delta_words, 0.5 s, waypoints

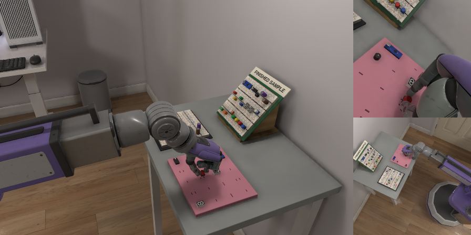R 66 539 547, 0 100 0, 94 0 35, 0, tips 15 35 121, 16 60 122, 7 33 78, -8 30 71, -17 31 63. Camera 1379, 0 56 83, 100 1 0

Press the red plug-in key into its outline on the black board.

R left 4 up 25 away 6t500504499i500497499m500500500r500500500l500500500
